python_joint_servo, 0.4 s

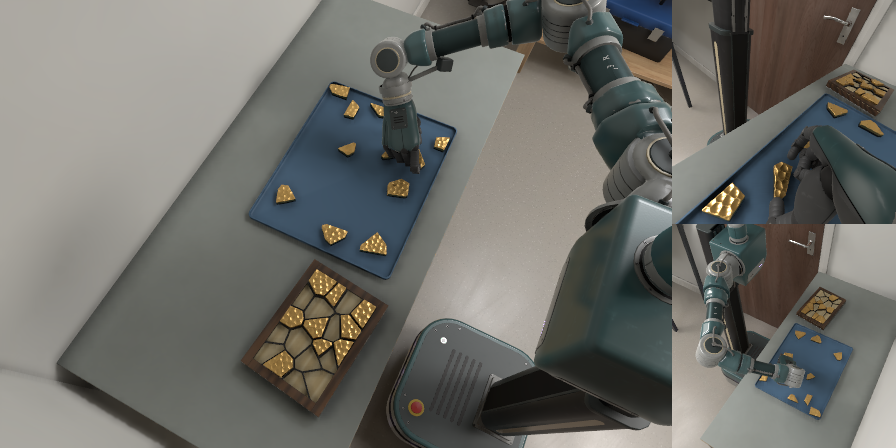R joints 83 62 -107 87 126 -86 -86, 392 -281 880, -35 -13 -93, -35 94 0, 32, tips 16 14 109, 16 79 109, 7 44 74, -10 40 66, -21 39 60. Torso joints 708. Base. Camera 299 309 1759, 19 -38 -91, -89 -45 0
arm.servo_j([1.452, 1.083, -1.861, 1.523, 2.206, -1.506, -1.508])
arm.gripper.move(0.032)
arm.move_thumb(0.016, 0.014, 0.109)
arm.move_index(0.016, 0.079, 0.109)
arm.move_middle(0.007, 0.044, 0.074)
arm.move_ring(-0.010, 0.040, 0.066)
arm.move_little(-0.021, 0.039, 0.060)
torso.move(0.708)
base.move(0.000, 0.000, 0.000)

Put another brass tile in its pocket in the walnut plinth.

arm.servo_j([1.425, 1.071, -1.862, 1.506, 2.198, -1.486, -1.523])
arm.gripper.move(0.027)
arm.move_thumb(0.016, 0.018, 0.107)
arm.move_index(0.016, 0.074, 0.107)
arm.move_little(-0.021, 0.039, 0.059)
